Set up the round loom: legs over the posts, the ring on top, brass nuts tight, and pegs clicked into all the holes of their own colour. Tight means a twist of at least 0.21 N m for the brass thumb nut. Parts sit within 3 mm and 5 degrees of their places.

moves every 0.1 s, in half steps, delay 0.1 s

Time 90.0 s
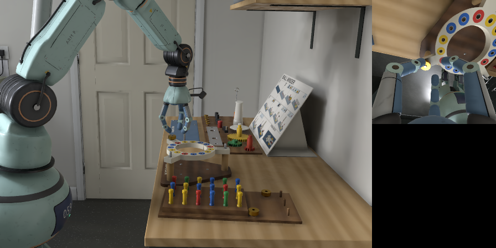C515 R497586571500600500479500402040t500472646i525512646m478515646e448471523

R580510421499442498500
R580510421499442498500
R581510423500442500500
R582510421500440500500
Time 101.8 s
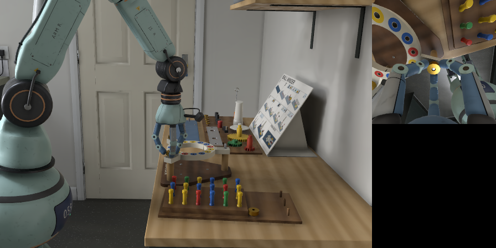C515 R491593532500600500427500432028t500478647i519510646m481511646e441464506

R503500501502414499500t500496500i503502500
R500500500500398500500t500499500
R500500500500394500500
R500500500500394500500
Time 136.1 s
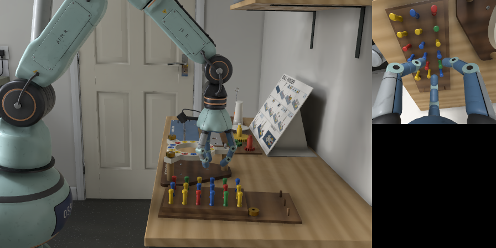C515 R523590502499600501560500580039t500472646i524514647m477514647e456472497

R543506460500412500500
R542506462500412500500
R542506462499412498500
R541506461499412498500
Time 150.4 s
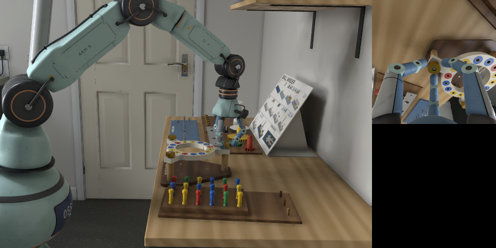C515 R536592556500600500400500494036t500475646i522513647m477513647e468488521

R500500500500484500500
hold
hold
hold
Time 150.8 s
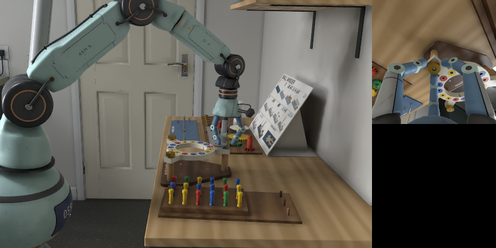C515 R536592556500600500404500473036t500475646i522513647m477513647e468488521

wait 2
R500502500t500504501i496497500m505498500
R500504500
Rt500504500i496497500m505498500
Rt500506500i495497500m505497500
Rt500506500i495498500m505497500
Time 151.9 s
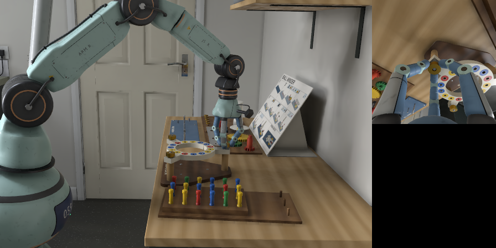C515 R536593556500600501401501484024t500481648i517510648m482511647e468488520

R500500500500600500500m512493494
R500498500500606500500t500509496i487494494m512493494
R500498500501608502500t500510495i485493492m513492493
R500498500501610502500t500512495i483492492m515491492
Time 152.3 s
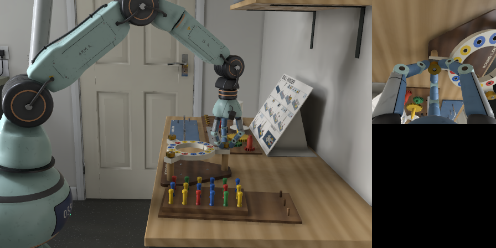C515 R536593556500600501415500552022t500482646i517509646m484510646e468488521

R500498500500608500500t500512494i483492491m516491492
R501498502500608500500
R501498502500608500500i482492491m515491492
R500498500500606500500
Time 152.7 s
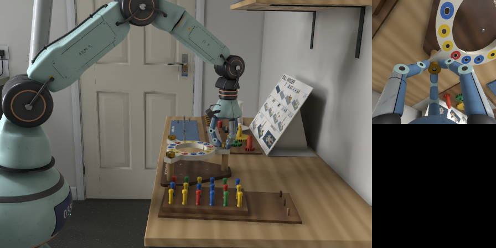C515 R536593556500600501481499598021t500482646i517509646m485509646e468488521

R500498500500608500500
R501498502500610500500
R501498502501608502500
R501498502501608502500
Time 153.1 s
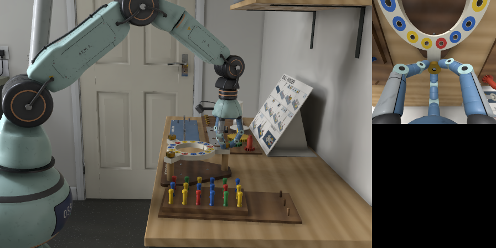C515 R536593556500600500549500587021t500481646i517509646m485509646e468488521

R501498502500608500500
R501498502500608500500
R501498502500606500500t500513494i483493491m516493492
R501498502500606500500
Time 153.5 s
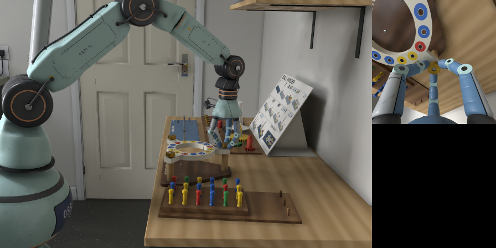C515 R536593556500600501597500523021t500481646i516508646m484508646e468488521

R501498502500608500500
R503498501500610500500
R503498501500610500500
R503498501500610500500
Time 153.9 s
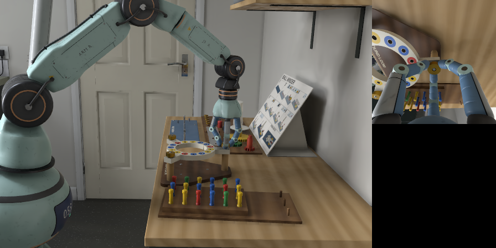C515 R536593556499600501578501438021t500481646i516509646m484508646e468488521

R503498501499608498500
R503498501499608498500
R503498501502608499500
R502498499502608499500
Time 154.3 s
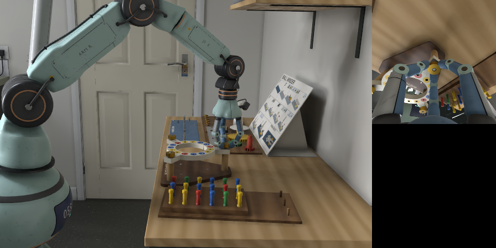C515 R536593556500600500507500400021t500481646i516509646m484509647e468488521

R502498499500606500500i484491491m517493491
R502498499500592500500
R502498499500578500500
R502496499500546500500
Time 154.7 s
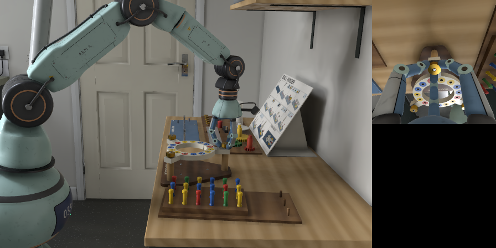C515 R536593556500600501436501423021t500482646i516509646m484509647e468488521

hold
hold
hold
Rt500506497i491496496m509496496
R502496499500494500500t500501500i499500500m501500500
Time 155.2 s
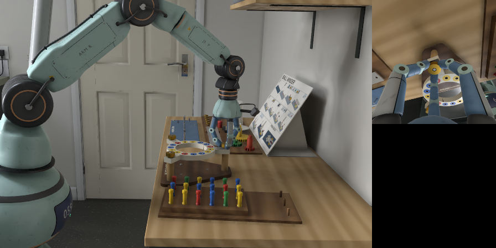C515 R536593556500600501422500438021t500482646i517509646m484510647e468488521

R500496500500468500500t500498500i502501500m498501500
R500496500499438498500t500496500i504502500m497502500
R500498500499414498500t500494499i505502499m495503499
R500500500500398500500t500495500m496503499
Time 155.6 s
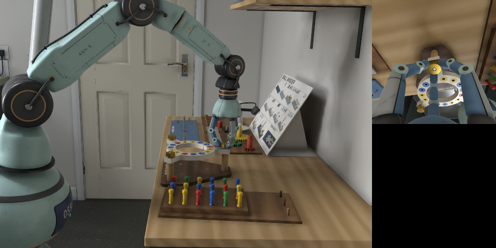C515 R536593556500600501438501421027t500480646i519511647m481511647e468488521

R500500500500392500500
R499500498500394500500m499501500
R499500498500392500500
R500500500500392500500
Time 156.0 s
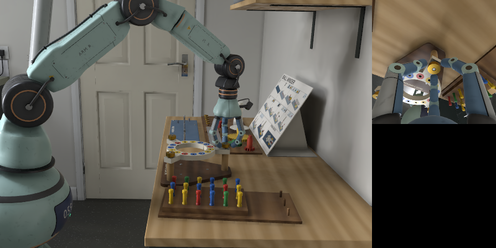C515 R536592556500600501512501401035t500475646i522512646m477513646e468488521

R500500500500392500500m500499500
R500500500500392500500
R500500500500392500500
R500500500500392500500
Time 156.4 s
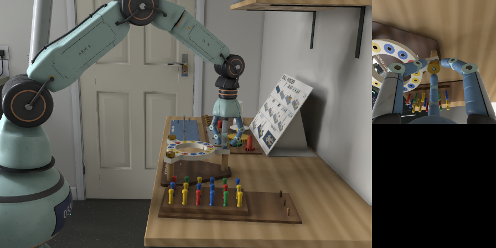C515 R536592556500600501581500441035t500475646i522512646m477513646e468488521

R500502500500392500500
R500500500500392500500
R500500500500392500500
R500500500500392500500
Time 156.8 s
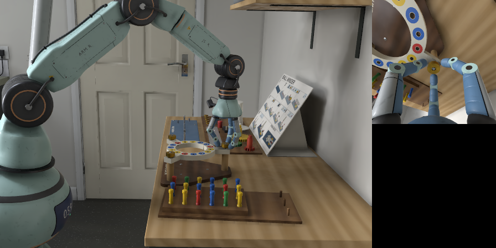C515 R536593556500600501598500519035t500475646i522512646m477513646e468488521

R500500500500392500500
R500500500500392500500
R500500500500392500500
R500500500500392500500
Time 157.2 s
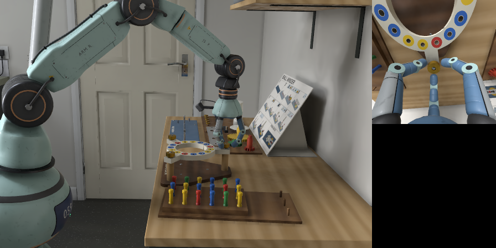C515 R536593556500600501553499585035t500475646i522512646m477513646e468488521

R500500500499394498500
R500500500501392497500
R500500500500392500500
R500500500500392500500
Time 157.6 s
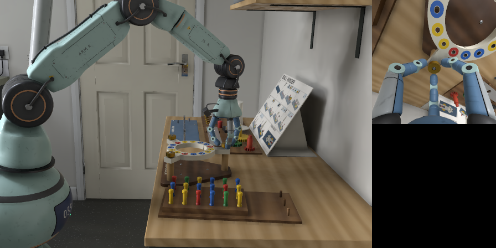C515 R536593556500600501475499597035t500475646i522512646m477513646e468487520

R501500502500392500500
R500500500500392500500
R500500500500394500500
R500500500499396498500
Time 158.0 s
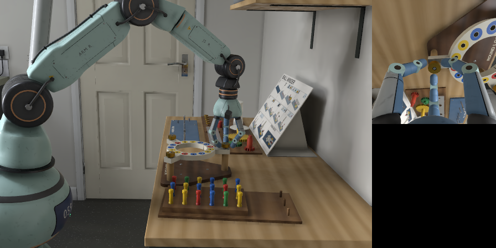C515 R536593556500600501412499548035t500475646i522512646m477513646e468488521

R500500500501406497500
R500500500500422500500
R500500500500454500500
R500500500
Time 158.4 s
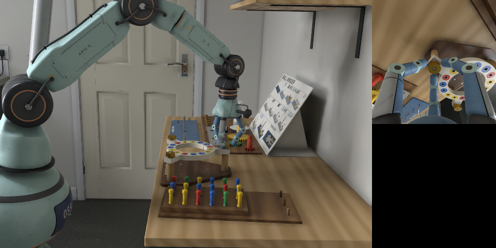C515 R536593556500600501402500480035t500475646i522512646m477513646e468488521

R500500500500498500500
hold
R500500500t500504500i497499500m504498500
R500502500
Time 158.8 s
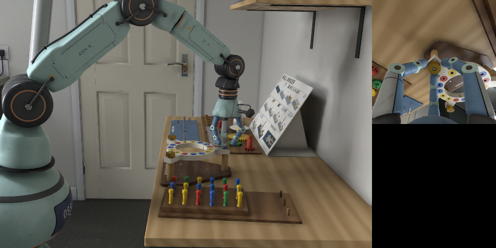C515 R536593556500600501404500473035t500475646i522512646m477513646e468488521

Rt500504500m504498500
R500502500t500504500i497498500m504498500
Rt500504500i497498500m504498500
Rt500504500m504498500
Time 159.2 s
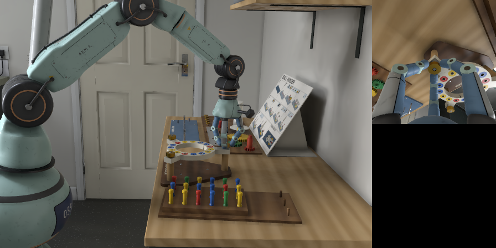C515 R536593556500600501404500473026t500480646i519511646m482510647e468488521

R500500500500506500500t500499500i500501500m501500499
R500502500500532500500t500504498i494497497m507496496
R500502500500562500500t500509496i488493494m513493493
R502500499500586500500t500511495i486492493m514491493
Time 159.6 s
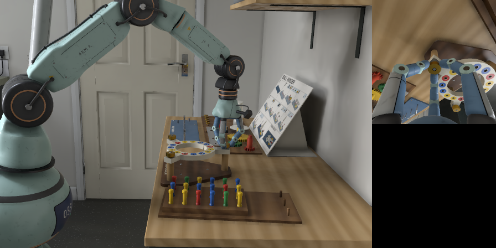C515 R536593556500600501401500490024t500481646i518510646m483511646e468488521

R502500499500600500500t500508497i490495496m510492495
R500500500500606500500t500509496i489494495m511491494
R500498500501608502500t500510495i487493494m512490493
R500498500501610502500t500512494i485492492m514489492
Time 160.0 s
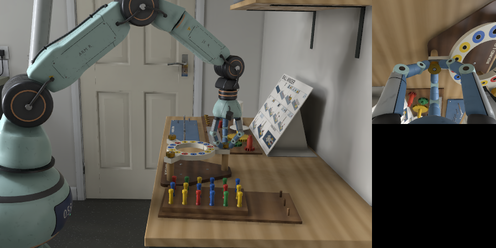C515 R536593556500600501415500552022t500482646i518510646m484510646e468488521

R500500500500608500500
R500498500500608500500m513489492
R500498500500608500500
R500498500501606502500
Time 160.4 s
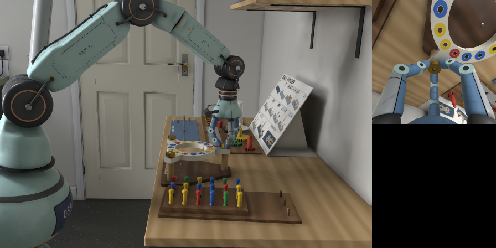C515 R536593556500600501490499599022t500482646i517509645m484510646e468488521

R500498500501608502500
R500498500500608500500
R499498503500608500500
R501498502500606500500
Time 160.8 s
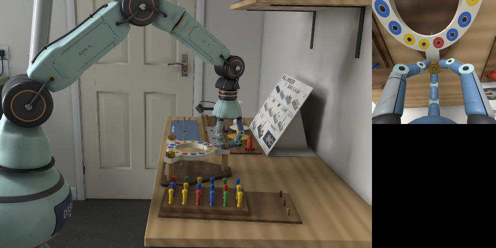C515 R536593556500600501566499575022t500482646i517509645m484509646e468488521

R501498502501608502500i487493493
R501498502500610500500
R501498502500608500500
R501498502500606500500
